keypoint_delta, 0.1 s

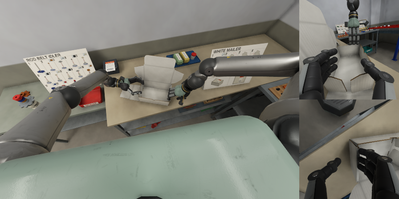R 172 605 340, -21 97 15, -96 -24 17, 42, tips 0 -30 145, 23 32 146, 0 29 146, -23 28 147. L -63 586 411, 98 6 -16, -17 22 -96, 59, tips 0 40 145, 23 -38 147, 0 -38 147, -23 -38 147. Base. Head -11 62. Camera 696, 0 88 47, 100 0 0

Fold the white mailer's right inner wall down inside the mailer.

R500511500504499500511505499t500501500i500499501m500497501r500500500 L500522501499490493501488502t500500500i500500500m500500500r500501500 B500500500
